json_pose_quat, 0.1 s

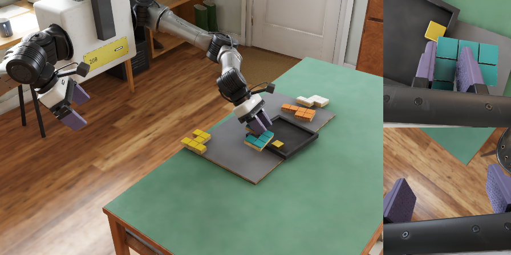R 488 -409 1122, 29 43 -86, 72 -69 -10, 94. L 724 82 897, 67 7 -74, 10 -100 0, 28. Base. Camera 1321 -914 1692, -55 61 -57, 76 65 -5
{"right": {"position": [0.488, -0.409, 1.122], "rotation": [0.149, -0.891, -0.367, -0.223], "gripper": 0.094}, "left": {"position": [0.724, 0.082, 0.897], "rotation": [0.017, -0.932, -0.046, -0.358], "gripper": 0.028}, "base": [0.000, 0.000, 0.000]}

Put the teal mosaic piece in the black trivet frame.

{"left": {"position": [0.720, 0.099, 0.899], "rotation": [0.048, -0.925, -0.128, -0.356], "gripper": 0.001}}
